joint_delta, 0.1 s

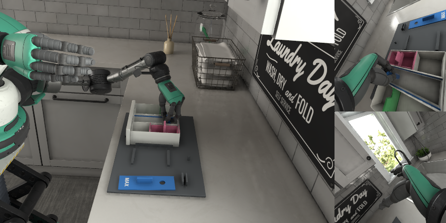R joints 123 73 -46 131 -125 92 -53, 448 -262 1345, 90 41 -17, 44 -87 21, 96, tips 15 -12 123, 21 106 124, 4 106 125, -13 107 122, -28 104 102. L joints 84 36 -42 86 72 -88 -4, 620 150 982, -3 1 -100, -73 68 3, 1, tips 19 -37 124, 24 -49 125, 6 -57 123, -10 -43 56, -22 -42 51. Torso joints 160. Base. Camera 619 -796 1521, 0 88 -47, 100 4 7

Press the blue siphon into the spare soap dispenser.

R500499499500499500500500 L503499500494501497497499t498487495i499504498m500504499r500500500l501501501 B500500500
